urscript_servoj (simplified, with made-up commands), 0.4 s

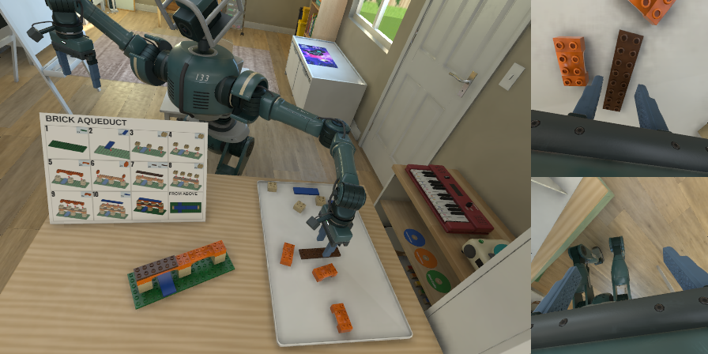R joints 149 47 -116 108 -49 98 -126, 359 -211 1074, 0 0 -100, 0 -100 0, 110. L joints 82 90 -79 72 -91 93 -71, 350 648 849, 0 0 -100, -81 -59 0, 44. Torso joints 267. Base. Camera 923 599 1526, -72 -22 -66, -42 89 17
right: servoj([2.5929, 0.8174, -2.0302, 1.8800, -0.8480, 1.7044, -2.1914])
right: rq_move(0)
left: servoj([1.4349, 1.5703, -1.3841, 1.2636, -1.5825, 1.6168, -1.2428])
left: rq_move(154)
set_torso([0.267])
set_base([0.000, 0.000, 0.0000])

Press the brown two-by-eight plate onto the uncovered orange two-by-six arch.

left: servoj([1.4354, 1.5651, -1.3834, 1.2621, -1.5856, 1.6177, -1.2387])
